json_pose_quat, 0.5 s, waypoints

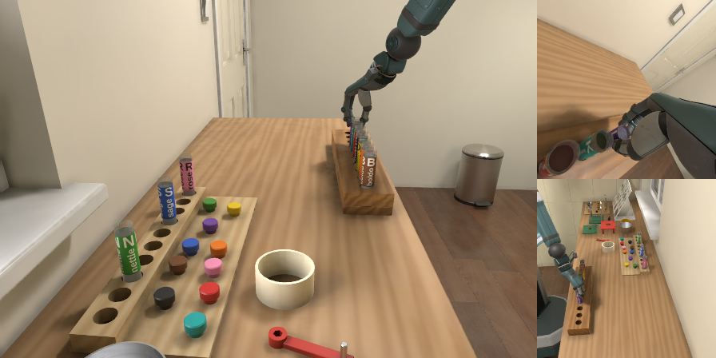R 572 -262 116, 0 0 -100, 88 -47 0, 20, tips 16 29 124, 24 65 125, 6 63 125. Base. Camera 257 750 394, 46 -80 -39, -87 -50 -1
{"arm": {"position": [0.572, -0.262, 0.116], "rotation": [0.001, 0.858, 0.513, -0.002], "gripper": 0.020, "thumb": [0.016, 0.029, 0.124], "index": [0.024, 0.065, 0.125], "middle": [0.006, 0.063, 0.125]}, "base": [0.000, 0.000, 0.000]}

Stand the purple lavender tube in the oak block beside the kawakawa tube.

{"arm": {"position": [0.572, -0.262, 0.129], "rotation": [0.000, 0.858, 0.513, -0.003], "gripper": 0.039, "thumb": [0.016, 0.020, 0.124], "index": [0.024, 0.073, 0.125], "middle": [0.007, 0.074, 0.125]}, "base": [0.000, 0.000, 0.001]}
